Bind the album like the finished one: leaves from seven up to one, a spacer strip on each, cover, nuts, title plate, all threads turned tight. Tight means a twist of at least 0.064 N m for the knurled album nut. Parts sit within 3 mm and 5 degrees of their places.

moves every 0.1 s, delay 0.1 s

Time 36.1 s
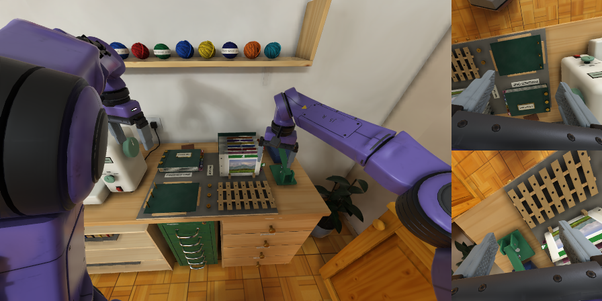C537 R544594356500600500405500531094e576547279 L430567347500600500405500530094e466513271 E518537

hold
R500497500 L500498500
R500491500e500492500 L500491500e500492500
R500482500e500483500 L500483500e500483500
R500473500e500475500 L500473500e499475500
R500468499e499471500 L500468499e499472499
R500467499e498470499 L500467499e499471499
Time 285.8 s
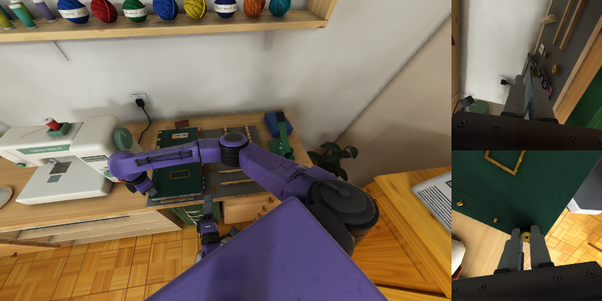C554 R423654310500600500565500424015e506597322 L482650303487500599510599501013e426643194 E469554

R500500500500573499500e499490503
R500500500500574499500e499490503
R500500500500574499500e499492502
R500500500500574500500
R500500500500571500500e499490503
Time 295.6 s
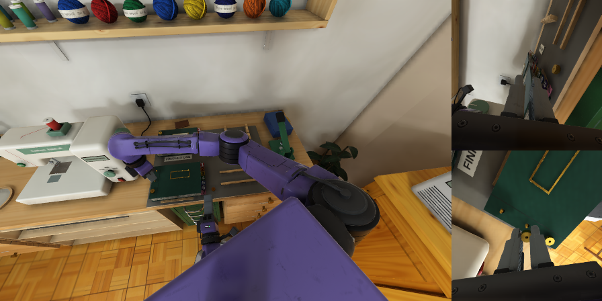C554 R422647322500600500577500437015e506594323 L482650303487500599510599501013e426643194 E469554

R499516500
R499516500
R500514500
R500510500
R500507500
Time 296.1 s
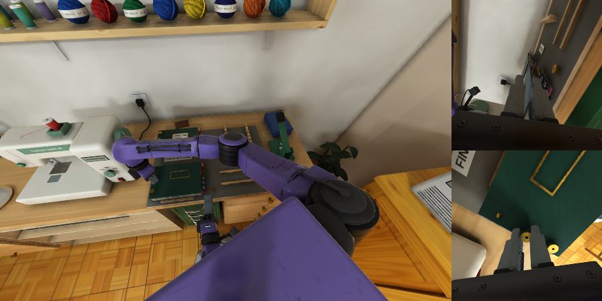C554 R421652322500600500577500437015e505596322 L482650303487500599510599501013e426643194 E469554

hold
hold
hold
R500503500500521500500e500502500
R500503500500543500500
R500503500500560500500e500497502
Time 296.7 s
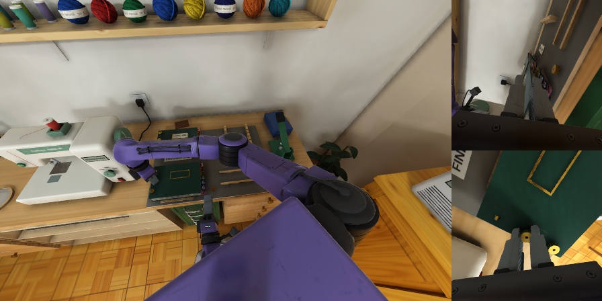C554 R421653322500600500571500429015e505596322 L482650303487500599510599501013e426643194 E469554

R500503500500568499500e499498500
R499503500500570499500
R499503500500571499500e498495500
R499503500500571500500
R499503500500571500500e501495502
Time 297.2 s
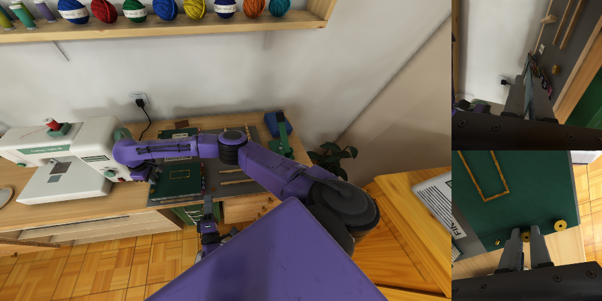C554 R421653322500600500487500401015e505594322 L482650303487500599510599501013e426643194 E469554

R499503500499571500500
R499503500499571500500e501495502
R499503500500572500500
R499503500500572500500e501493502
R499503500500572500500e501493502
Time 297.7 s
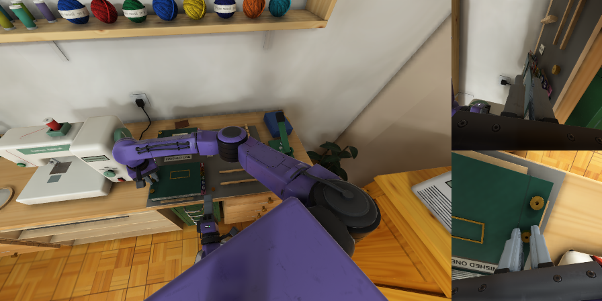C554 R421653322500600500411500454015e504591323 L482650303487500599510599501013e426643194 E469554

R499503499500568500500
R499502499500550500500e500496501
R499502499500525500510
R499502499499489500506
R499502500500459500500e501508498
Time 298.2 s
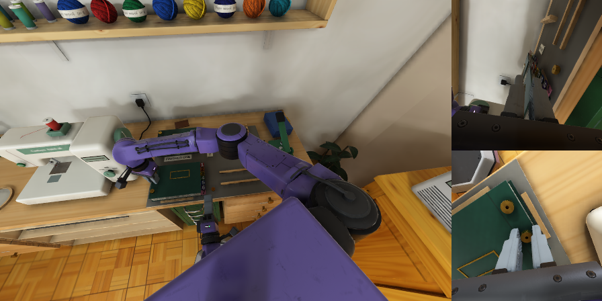C554 R421653322500600500402500521026e504588324 L482650303487500599510599501013e426643194 E469554

R500499500500438501500
R501499500500429501500e502509499
R500499500500426501500e501509498
R500500500500424500500
R500500500500424500500e500509497
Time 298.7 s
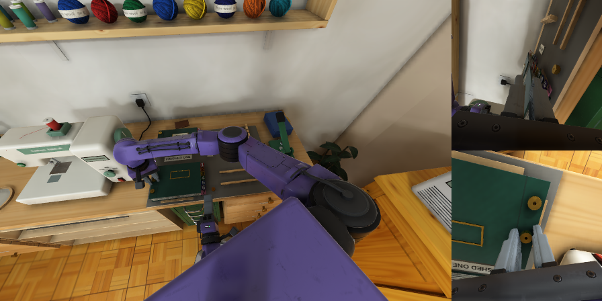C554 R421654322500600500419500441021e505591323 L482650303487500599510599501013e426643194 E469554

R500500500500424500500
R501500500500424500500e500509497
R500500500500424500500e500509496
R500500500500424500500
R500501500500424501500e500508497
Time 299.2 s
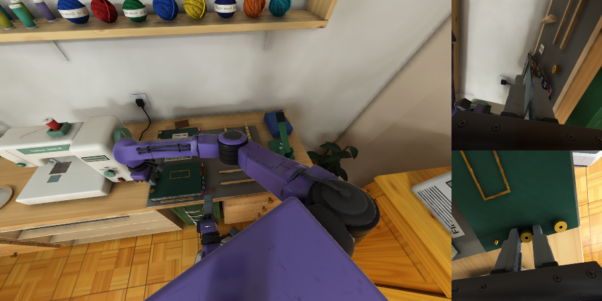C554 R421653322500600500511500401021e505594322 L482650303487500599510599501013e426643194 E469554

R500500501500424501500e501508497
R500500500500423501500
R500500500500424500500e500507496
R500500500501424500500
R500500500500424500500e500507496
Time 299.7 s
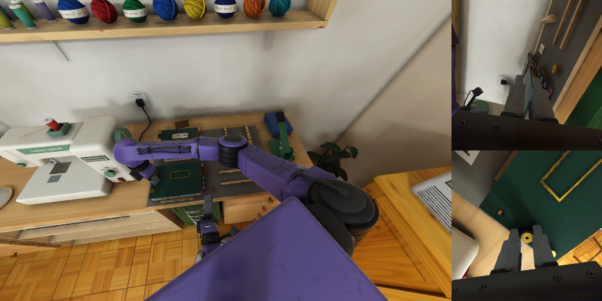C554 R421654322500600500592500460021e505597321 L482650303487500599510599501013e426643194 E469554

R500500500500427501500
R500500500500447501500
R500500500500473501488
R500500500500511500500e500501500
R500500500500542500500
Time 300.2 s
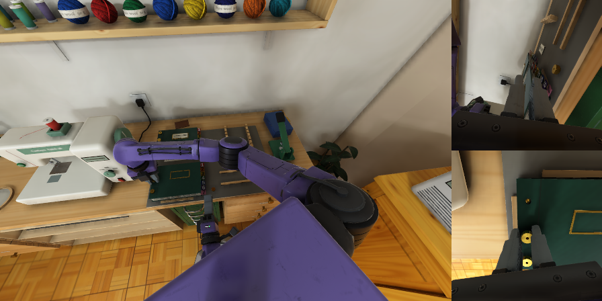C554 R421654322500600500596500529016e505599321 L482650303487500599510599501013e426643194 E469554

R500500500500562499500e500497501
R500500500500572499500
R500500500500575499493e500496501
R500500500500576500500
R500500500500576500500e500496502
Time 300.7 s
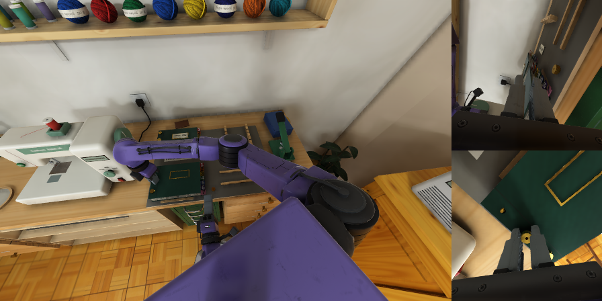C554 R421653322500600500586500450016e505597321 L482650303487500599510599501013e426643194 E469554

R500500500500576500500
R500500500500576499500e499494501
R500500500500576499500
R500500500500576499500e499494501
R500500500500577500500
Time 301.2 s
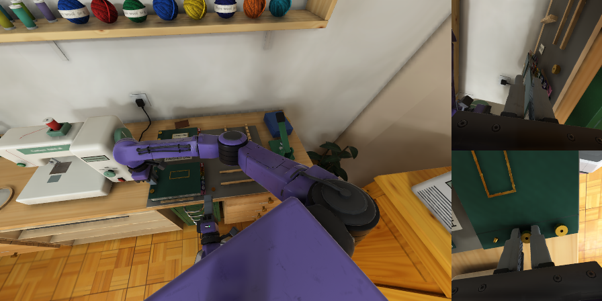C554 R421654322500600500500500400016e505595322 L482650303487500599510599501013e426643194 E469554

R500500500500577500500e500495502
R500500500500576500500
R500500500500576500500e499494502
R500500500500576500500
R500500500500576500500e499493502
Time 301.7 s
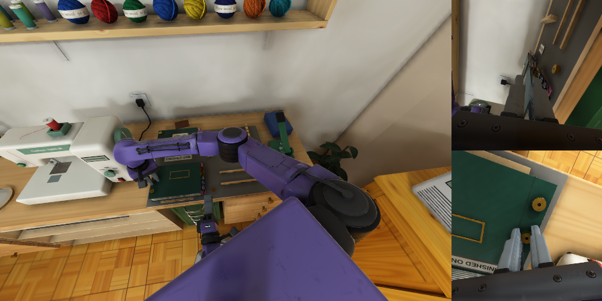C554 R421654322500600500413500450016e505592323 L482650303487500599510599501013e426643194 E469554

R500500500500573500500
R500500500500553500500
R500500500500527500510
R500500500500490500505e499504499
R500499500500459500500
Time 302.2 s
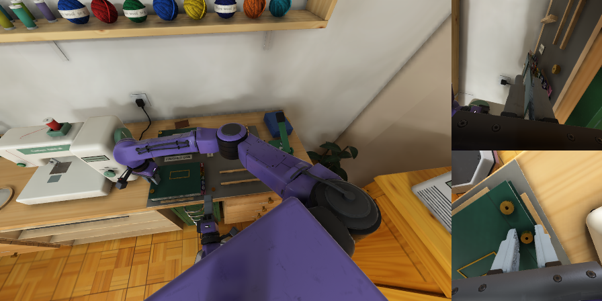C554 R421654322500600500402500522026e505589324 L482650303487500599510599501013e426643194 E469554

R500500500500438500500e502509498
R500500500500429500500e501510497
R500500500500425500500
R500500500500424500500e500509497
R500500500500424500500
